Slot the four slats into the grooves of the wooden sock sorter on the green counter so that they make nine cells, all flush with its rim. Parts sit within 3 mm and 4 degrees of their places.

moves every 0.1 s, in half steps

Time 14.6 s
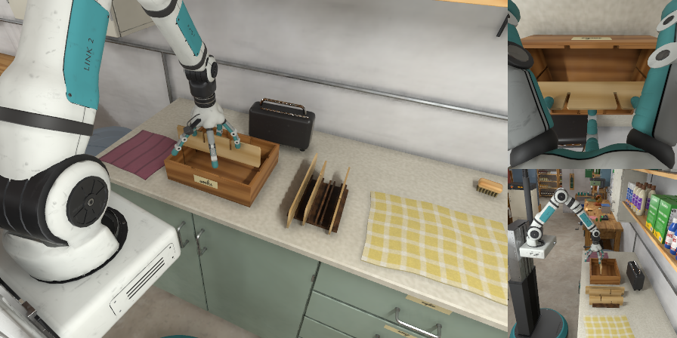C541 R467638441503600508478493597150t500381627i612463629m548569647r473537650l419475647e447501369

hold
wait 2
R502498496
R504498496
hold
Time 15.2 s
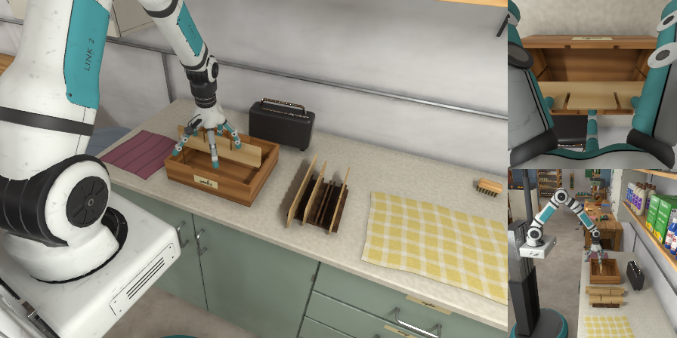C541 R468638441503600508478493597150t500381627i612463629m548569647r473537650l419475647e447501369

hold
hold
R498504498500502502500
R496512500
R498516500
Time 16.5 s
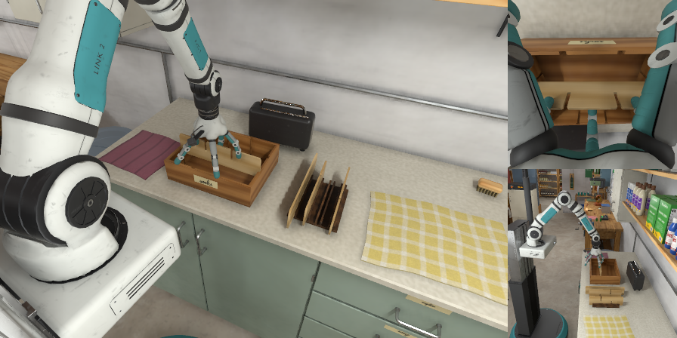C541 R468649441501600508479493597150t500381627i612463629m548569647r473537650l420475647e449506374

R496546500498500494500
R498548498
R500546498
R500536496
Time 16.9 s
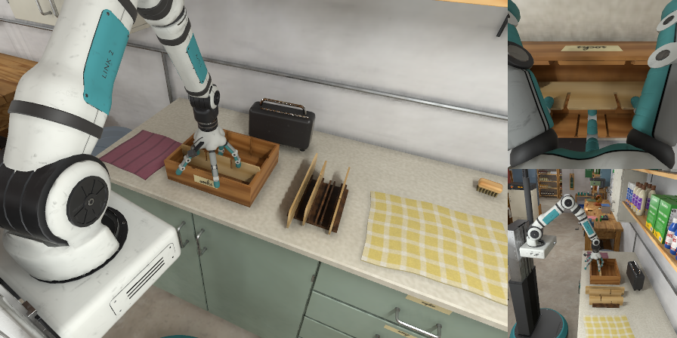C541 R468660441503600507479494598150t500381627i612463629m548569647r473537650l420475647e450512380

R500522496
R500508496
hold
hold
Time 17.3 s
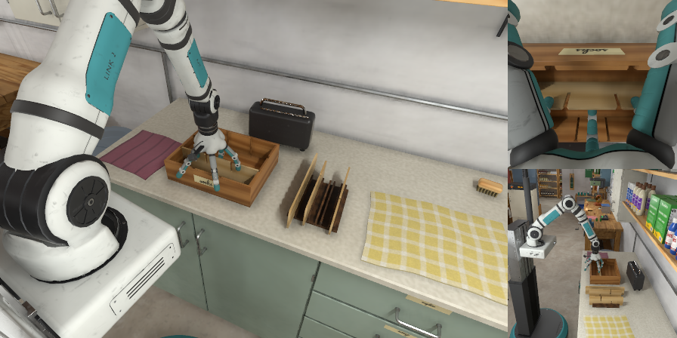C541 R467661441503600507479493598150t500381627i612463629m548569647r473537650l420475647e450514382

R502500498
Rm502498499r493509500l501498500
Rm503498498r490513500l502497500
Rm505498497r489515500l502496499
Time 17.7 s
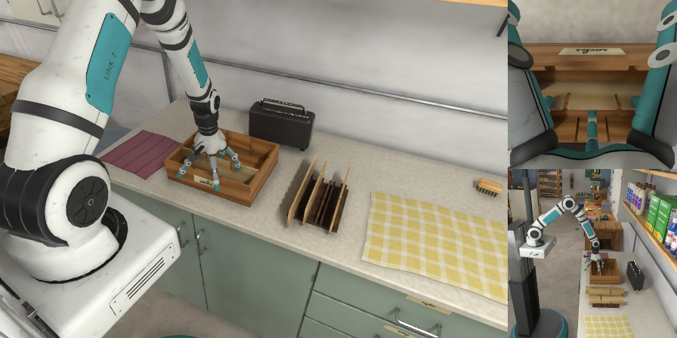C541 R468662441503600507479494598155t500381627i612463629m549567647r468543650l420474647e451514382

Rm501500499r493509498l500499499
Rm499501501r499501498l499501500
Rr502498498
Rm498500501
Rr501499499l500501500
Rr501499499
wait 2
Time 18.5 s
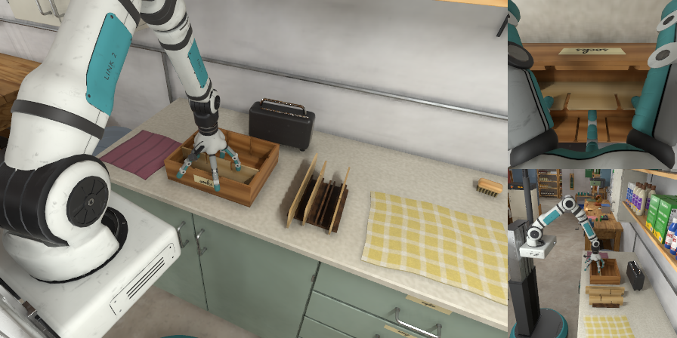C541 R468662441503600507479494598158t500381627i612463629m549568646r465548647l421474647e451514382

R500492496
R500484496
R500470494500502502500
R504456492500504502500
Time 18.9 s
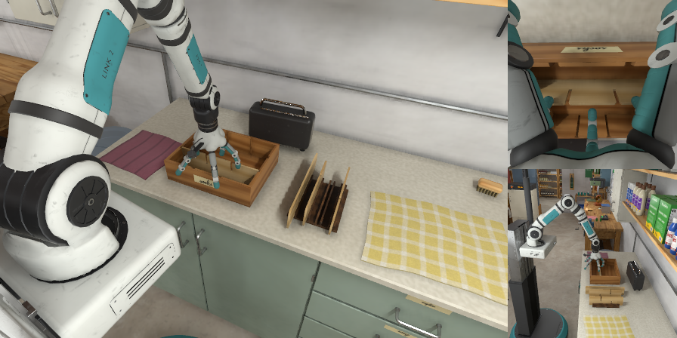C541 R467659441502600507479494598158t500381627i612463629m549568646r465548647l421474647e450512380

R518448490500512502500
R532450486500524502500
R554464482498538502500
R572480479498550504500
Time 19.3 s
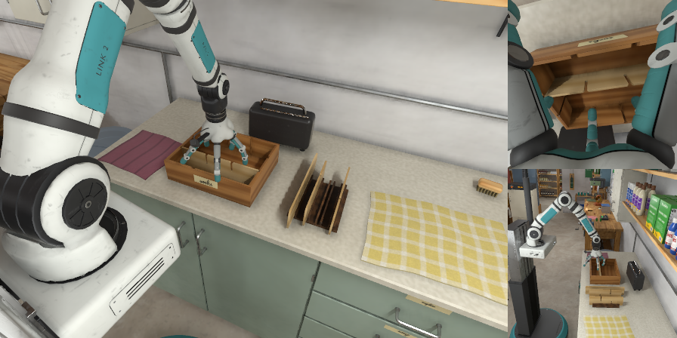C541 R476649438502600506502494600158t500381627i612463629m549568646r465548647l421474647e452507374

R584492477498558504500
R590498477498562504500
R592498479498564504500
R594500479498564502500
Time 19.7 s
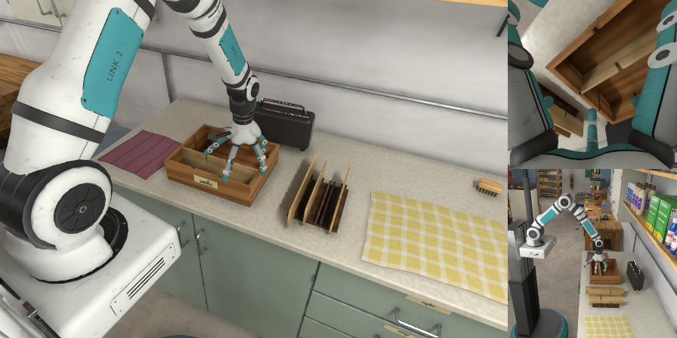C541 R496648434501600504547496588158t500381627i612463629m549568646r465548647l420474647e461509372

R598500479498564502500
R600500481498562502500
R602500481498562502500
R604500481498562500500
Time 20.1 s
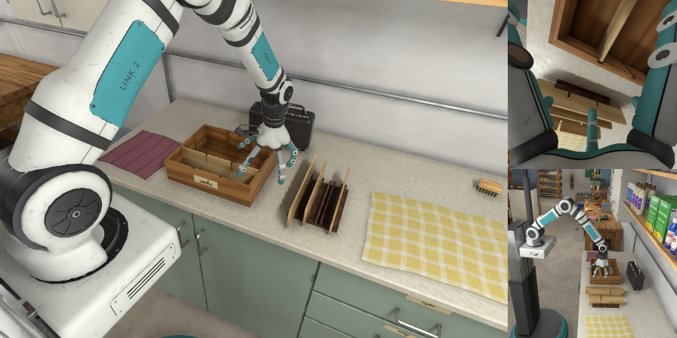C541 R518649430500600502582499557158t500381627i612463629m549568646r465548647l420474647e472514371

R604502481498558500500
R600506481498552500500
R586510481498540500500
R570510483498526500500
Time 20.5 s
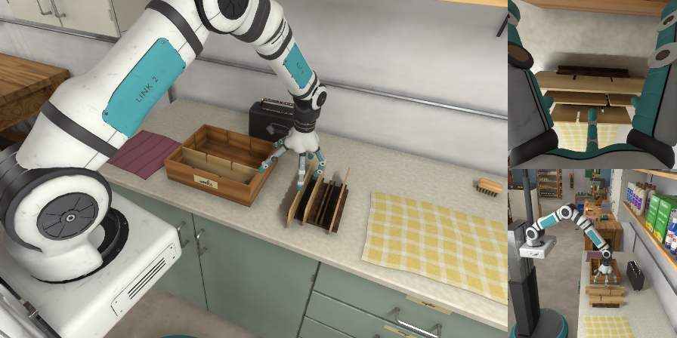C541 R538651427499600500597501525158t500381627i612463629m549568646r465548647l420474647e483522370

R546508486500514498500
R526506490
R510502494
hold
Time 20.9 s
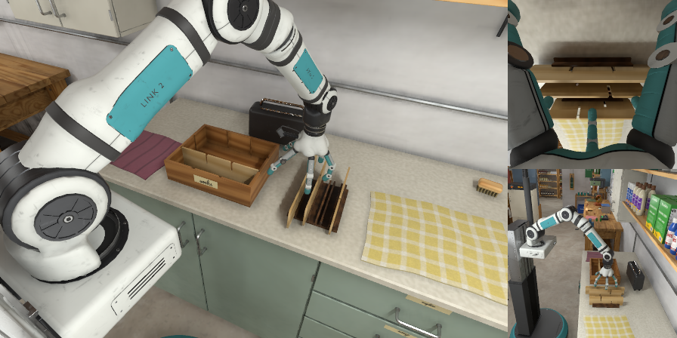C541 R543652425500600500598500521158t500381627i612463629m549568646r465548647l420474647e486525370

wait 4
R498498498
hold
hold
hold
R498504498
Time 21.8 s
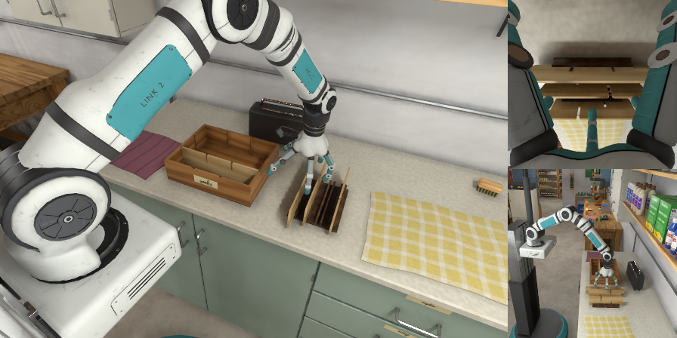C541 R543652425500600500598500521158t500381627i612463629m549568646r465548647l420474647e486525370

R500510498
R500520496
R502528496
R502528496
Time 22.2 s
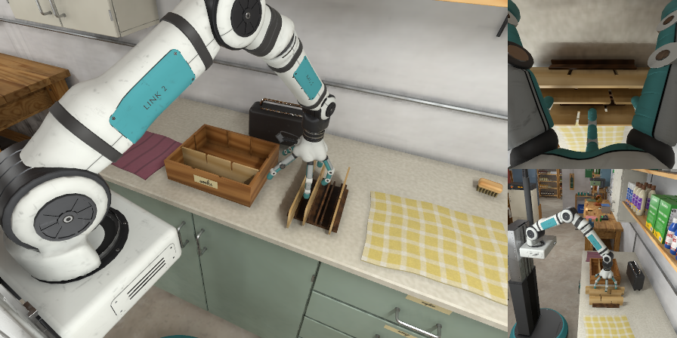C541 R543657425500600500598500521158t500381627i612463629m549568646r465548647l420474647e487527371

R504524496
R504516494
R504506496
R502500498
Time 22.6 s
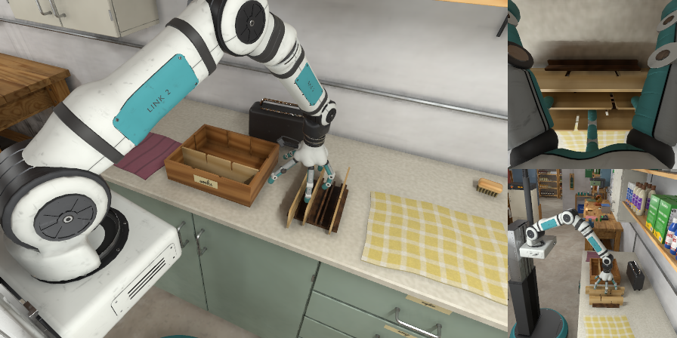C541 R544660424500600500598500521158t500381627i612463629m549568646r465548647l420474647e489530371

hold
hold
Rr508489501
Rr507491502
Rr507491501
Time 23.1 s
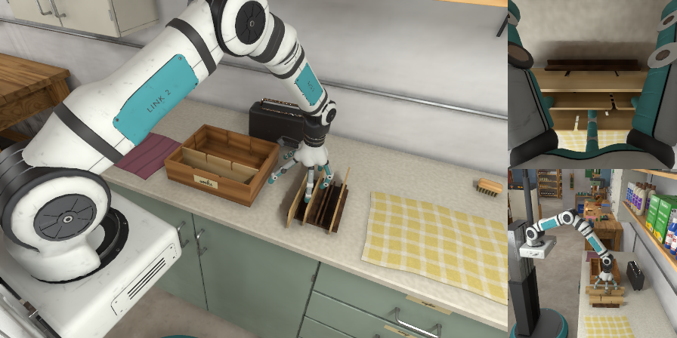C541 R544660424500600500598500521152t500381627i612463629m549568646r471540648l420474647e489530371

Rr507490500
Rr507490499
Rr507489499
Rm499502500r508488498l498501500
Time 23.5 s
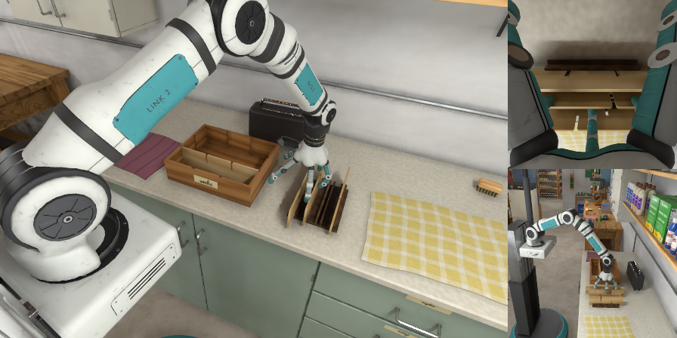C541 R544660424500600500598500521148t500381627i612463629m550566647r475535649l422473647e489530371

Rm498504500l497503500
Rm497506500l496505500
Rm496507500l495506500
Rm496508499l494507499
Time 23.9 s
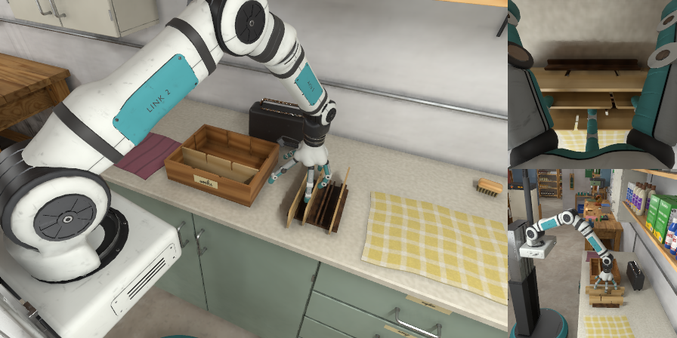C541 R544660424501600500598499521148t500381627i612463629m549568648r474535650l420474647e489530371

hold
hold
R500492498
R500482496
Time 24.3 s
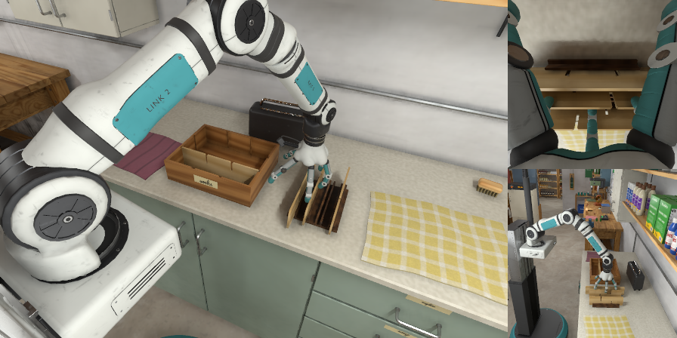C541 R544660424501600500598500521149t500381627i612463629m549569648r473536650l420475647e489530371

R500460498
R498440498
R496418500
R492410502
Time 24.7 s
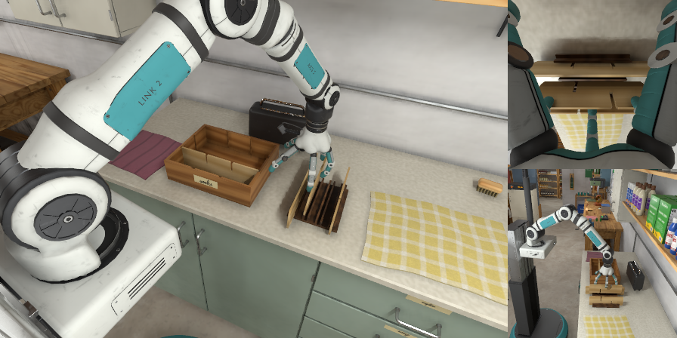C541 R544646424501600500598499521149t500381627i612463629m549569648r473536650l420475647e486523368

R480416510
R462436518
R440462527498500498500
R424482537
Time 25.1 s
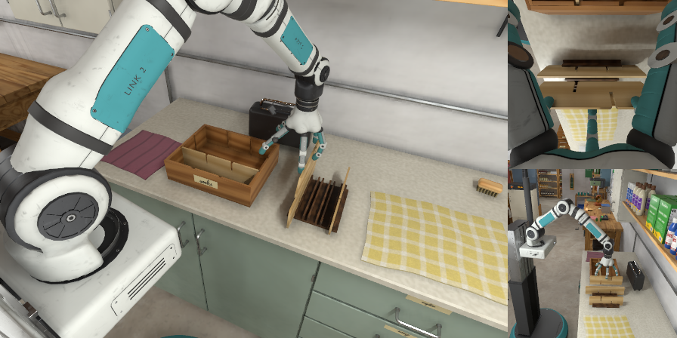C541 R534634429501600500598499521149t500381627i612463629m549569648r473536650l420475647e478514367

R412496543498500498500
R406504545500500496500
R404506547500500496500
R404504547
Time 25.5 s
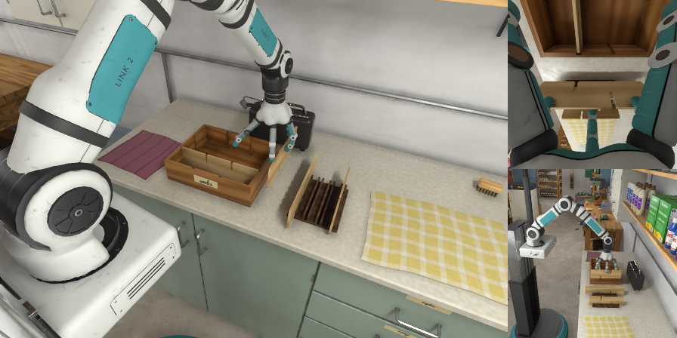C541 R514635440504600499598496521149t500381627i612463629m549569648r473536650l420475647e468511371

R404504547500500498500
R404506545500500496500
R406506545
R408506545498500498500
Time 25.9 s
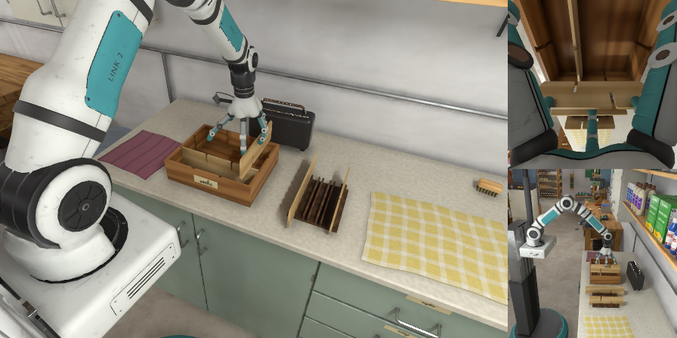C541 R493637450506600498598494521149t500381627i612463629m549569648r473536650l420475647e459511376

R418504539498500498500
R432504531500500498500
R454500522
R472498512
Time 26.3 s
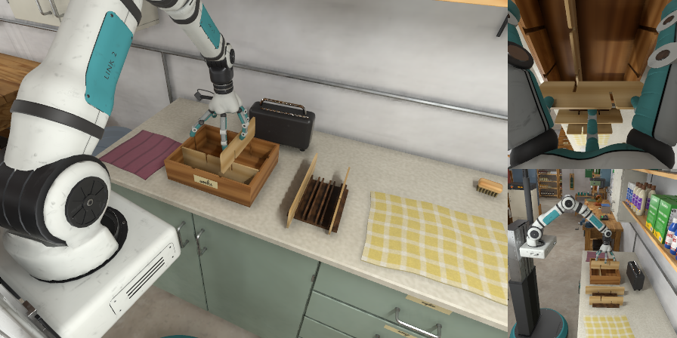C541 R480638457508600497597493521149t500381627i612463629m549569648r473536650l420475647e452513381

R486498504
hold
hold
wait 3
R504498496
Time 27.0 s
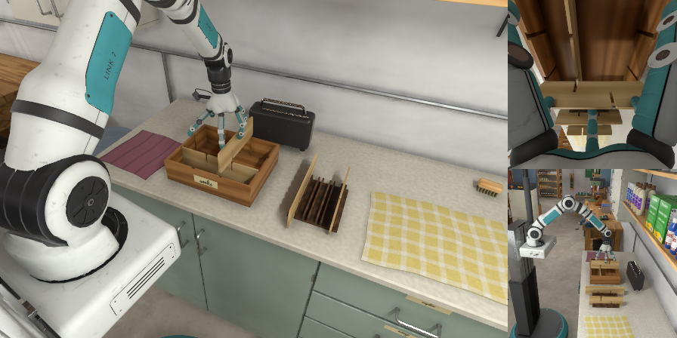C541 R479638458508600498597493521149t500381627i612463629m549569648r473536650l420475647e451513381

hold
R502498496500500498500
hold
R500496498
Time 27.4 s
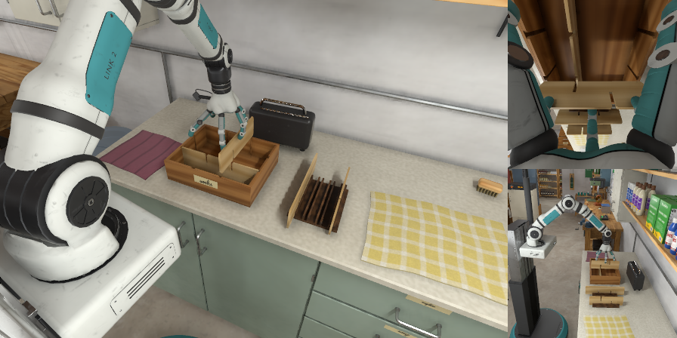C541 R479638457508600498597492521149t500381627i612463629m549569648r473536650l420475647e451513381

R500498498
R498506498500500502500
R496512498502500504500
R498516498
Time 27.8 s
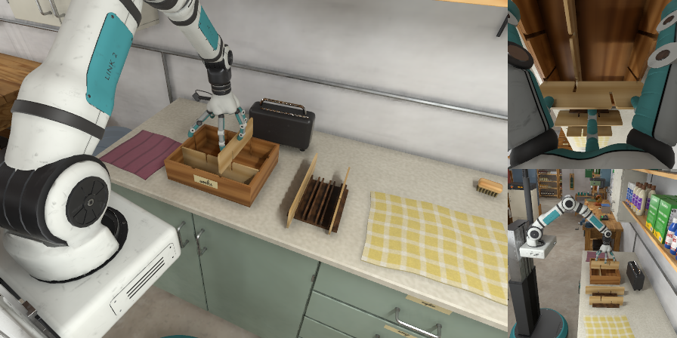C541 R478640458507600498598493521149t500381627i612463629m549569648r473536650l420475647e451514382

R500516496502500500500
R500512494504500498500
R498508492508500496500
R496508490
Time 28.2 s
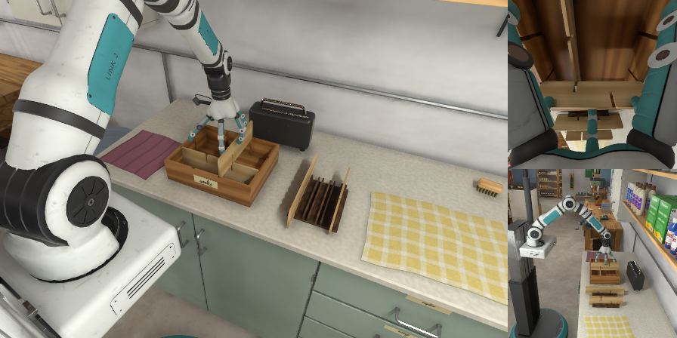C541 R478643457508600501597492521149t500381627i612463629m549569648r473536650l420475647e451514382

R498510490
R500518494498500502500
R502528500492500504500
R504540504492500504500
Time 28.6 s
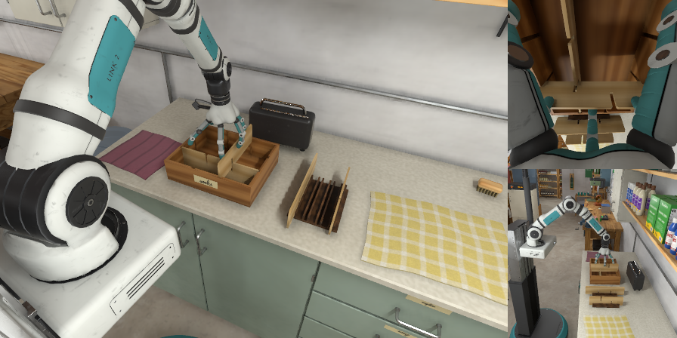C541 R478647457507600500597493521150t500381627i612463629m549569647r474537650l420475647e452517384

R504548502494500502500
R502548500
R500544498
R500534498
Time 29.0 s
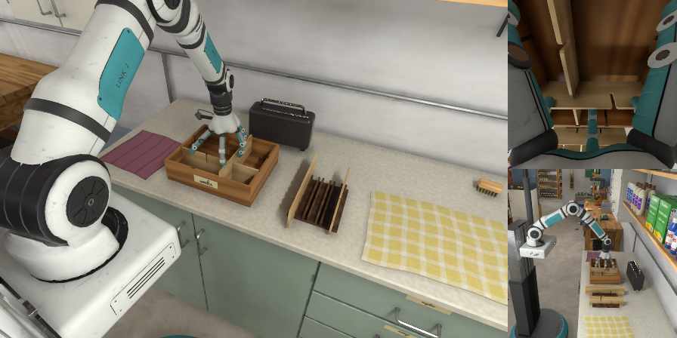C541 R478657458506600496598495521150t500381627i612463629m549569647r474537650l420475647e454525389

R500522496
R500510496
hold
hold
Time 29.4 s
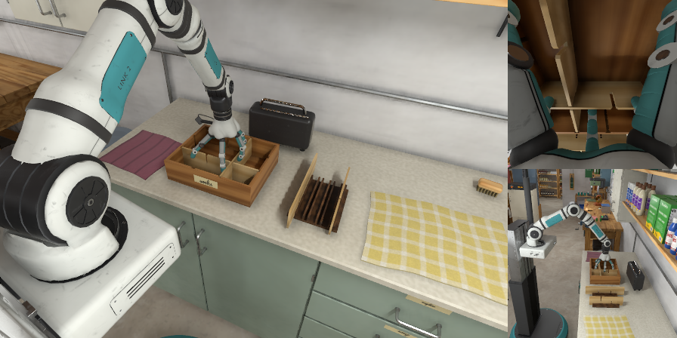C541 R478661458507600497598494521150t500381627i612463629m549569647r474536650l420475647e454526390

Rm501499498r491513500l501498499
Rm503500497r490514500l501497498
Rm504500497r489515500l500496498
Rm501500500r494508498l500499499
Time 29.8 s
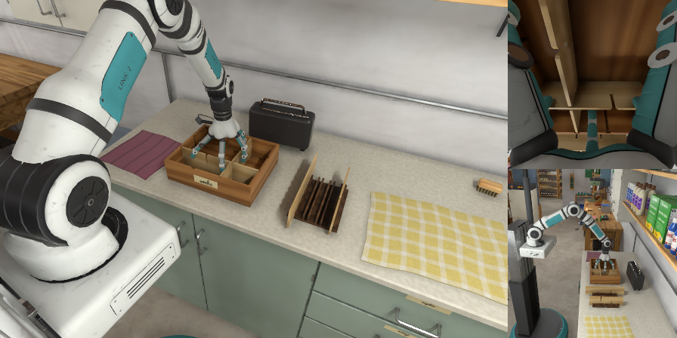C541 R478661458506600497598494521158t500381627i612463629m551568645r464550650l421472646e454526390

R502498496m499500501r500501498l499501501
Rr501498498l500502501
Rm498499501r502497498
R500498498
hold
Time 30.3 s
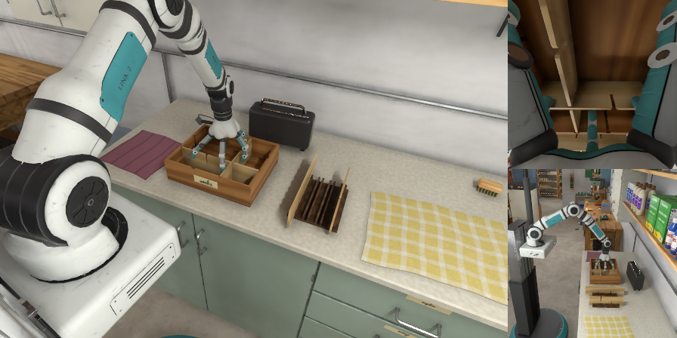C541 R478662458506600497598494521158t500381627i612463629m549568646r465548647l420474646e454526390

hold
hold
R500492498
R500482498
R500464496
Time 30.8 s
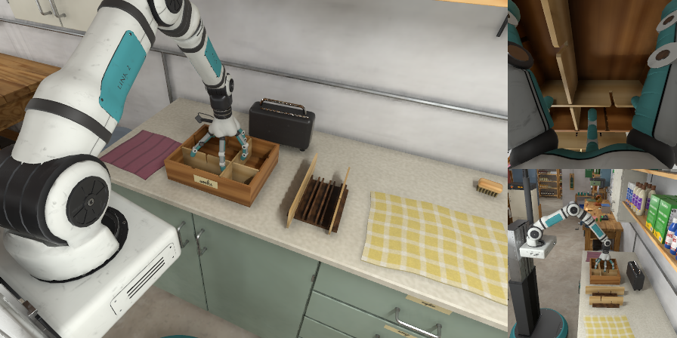C541 R478659458506600497598494521158t500381627i612463629m549567646r465548647l420474646e454526390

R506450492
R526446484
R548452474502500502500
R572468463
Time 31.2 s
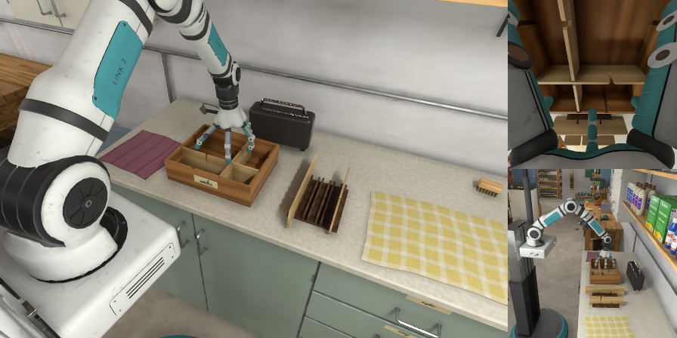C541 R485649454506600498598495521158t500381627i612463629m549567646r465548647l420474646e455519384

R590484453500500502500
R600496447500500502500
R604500445500500502500
R606500445502500502500
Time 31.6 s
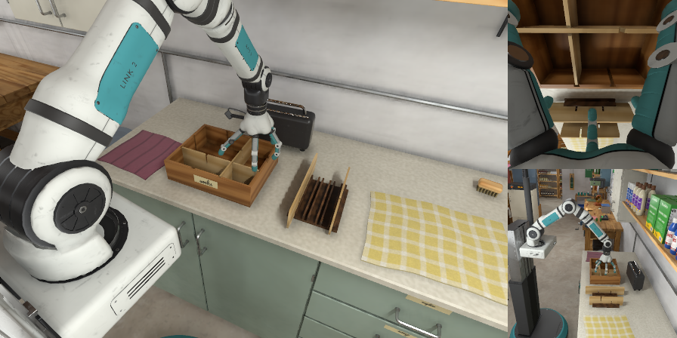C541 R507648443504600498598497522158t500381627i612463629m549567646r465548647l420474646e466517379

R606498445502500502500
R606498445500500502500
R606500445500500502500
R604502445
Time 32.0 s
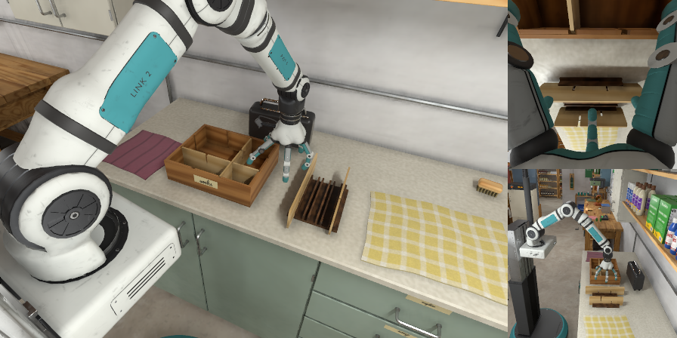C541 R530649432502600499598499522158t500381627i612463629m549567646r465548647l420474646e477520373

R604500445502500502500
R602502447
R600504449
R586508455500500500500
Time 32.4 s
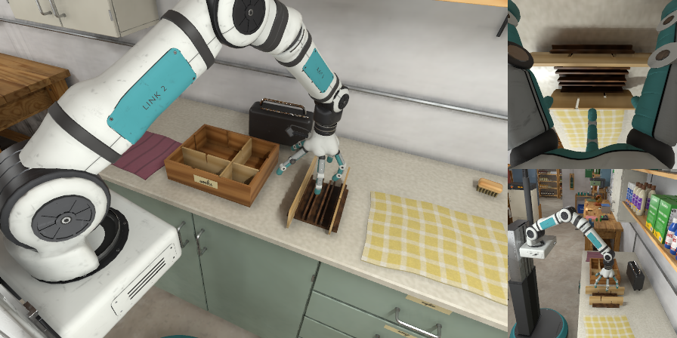C541 R552650421500600500598500522158t500381627i612463629m549567646r465548647l420474646e488526368

R570510463
R548510474
R528506484
R510502492500500500500
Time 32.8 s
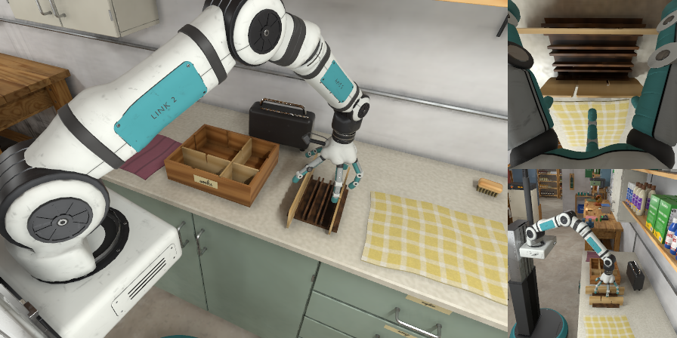C541 R562652416500600500598500522158t500381627i612463629m549567646r465548647l420474646e495531365

hold
R498498498
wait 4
R496498500
hold
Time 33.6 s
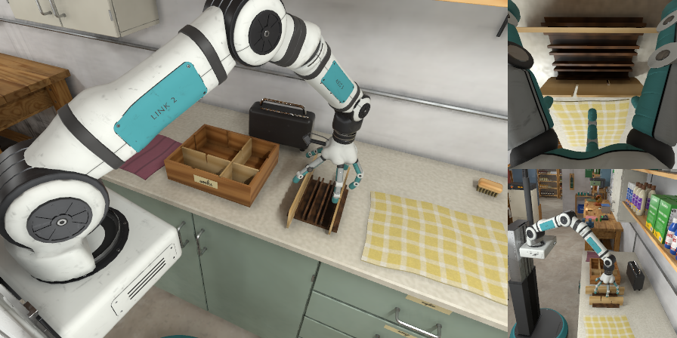C541 R562652417500600500598500522158t500381627i612463629m549567646r465548647l420474646e495531365

hold
hold
R498504498
R498510500
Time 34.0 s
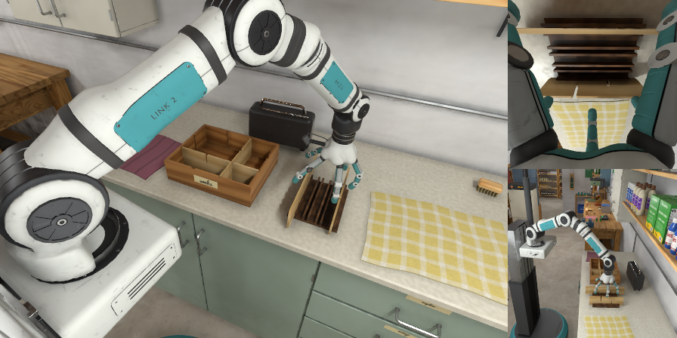C541 R561653417500600500598500522158t500381627i612463629m549567646r465548647l420474646e495531365

R498520500
R500528500
R502530498
R504526496
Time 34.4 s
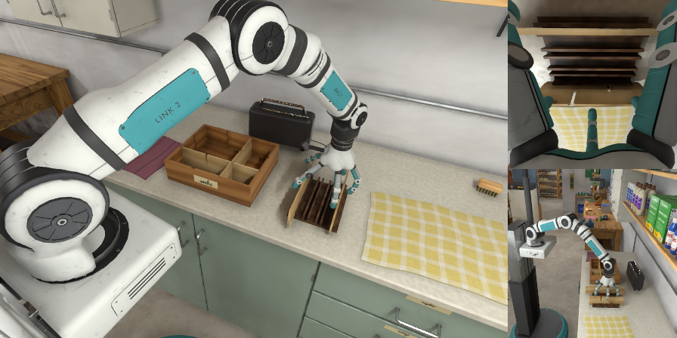C541 R562659417500600500598500522158t500381627i612463629m549567646r465548647l420474646e496535367

R504516494
R504506496
hold
R498500496
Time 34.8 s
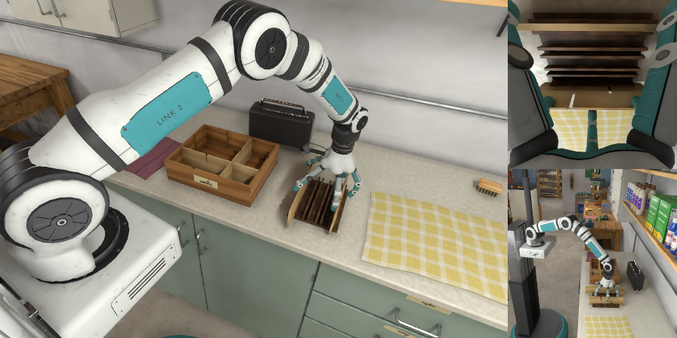C541 R563660416500600500598500522158t500381627i612463629m549567646r465548647l420474646e497537367

hold
R498498498
Rr506492500
Rr507491501
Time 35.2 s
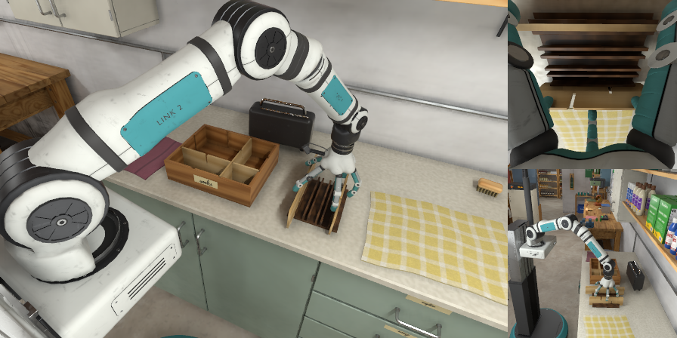C541 R563660416500600500598500522156t500381627i612463629m549567646r468544647l420474646e497537367

Rr507491501
Rr506491501
Rr507491500
Rr507490500
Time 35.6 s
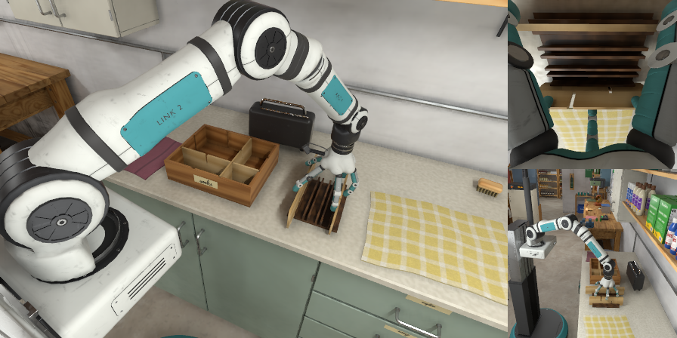C541 R563660416500600500598500522149t500381627i612463629m550567646r474536648l421473646e497537367

Rm500501500r507490499l499502500
Rm499503501r507490499l498503501
Rm498505500l497505500
Rm497506500l496506500
Rm496507499l496507499
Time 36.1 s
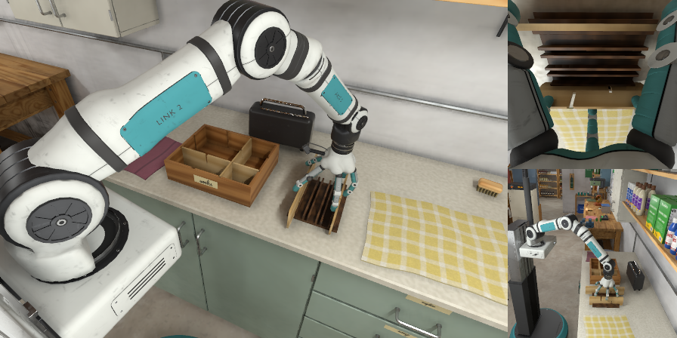C541 R563660416500600500598500522149t500381627i612463629m550568647r474536650l420474647e497537367

Rm496507498l495507498
hold
hold
R498490498
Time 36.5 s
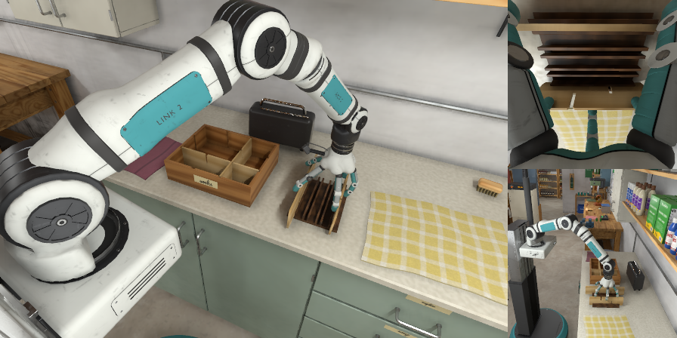C541 R563660416500600500598500522150t500381627i612463629m549569647r473537650l420476646e497537367

R498480498
R500458498
R500436498
R496416500
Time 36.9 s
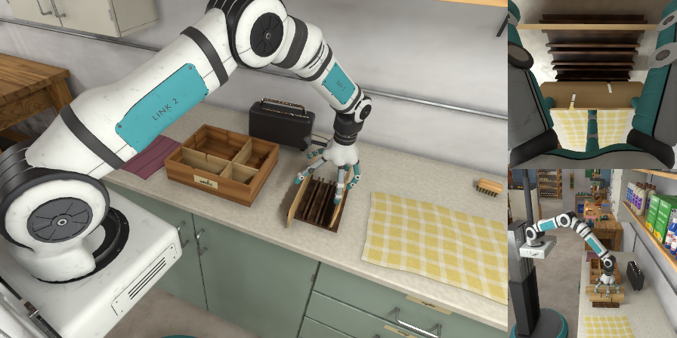C541 R563650416500600500598500522151t500381627i612463629m548569647r473537650l419476646e495532365

R490406502500494500500
R474416504500480500500
R456436508500466502500
R434462511502450502500
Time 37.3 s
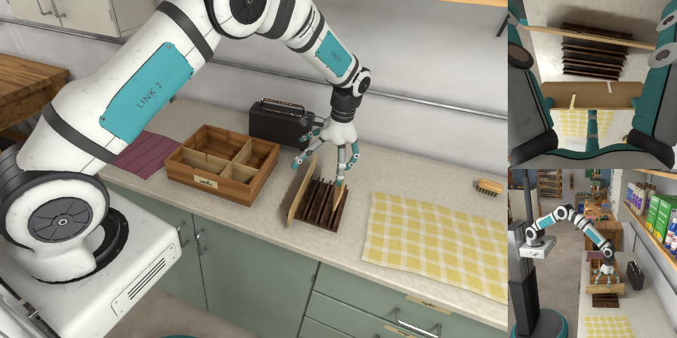C541 R556635418500600500592500539151t500381627i612463629m548569646r473537650l419476646e489521362

R418482515502434502500
R410494517502424502500
R410498519502422502500
R412502521502422502500
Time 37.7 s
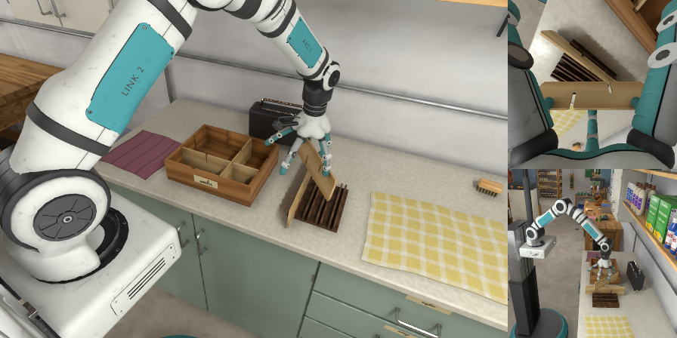C541 R537634422498600501557500582151t500381627i612463629m548569646r473537650l419476646e480512363

R416502521502420502500
R420502523502420500500
R422502525504420500500
R424502527504420502500
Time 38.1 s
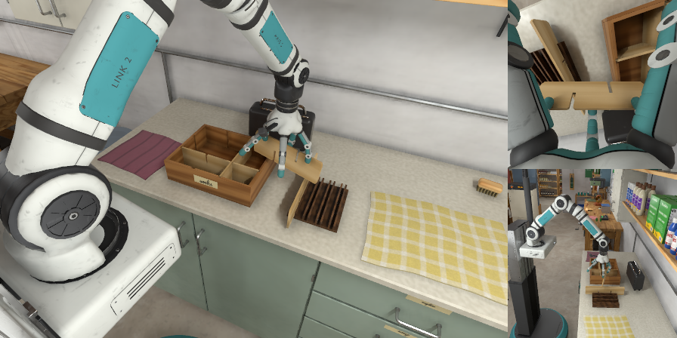C541 R521635427498600502507499600151t500381627i612463629m548569646r473537650l419476646e472508364

R428502529504422502500
R430504533504422500500
R432502537506420500500
R430502539506420502500
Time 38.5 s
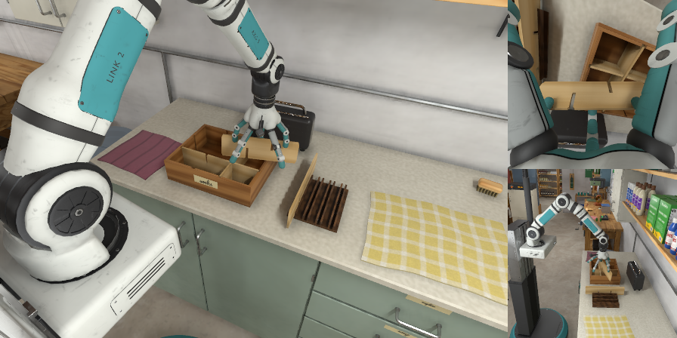C541 R504636436496600503443495582151t500381627i612463629m548569646r473537650l419476646e465507368

R430502543506420500500
R432504547506420500500
R430504551506420500500
R428504555506422500500
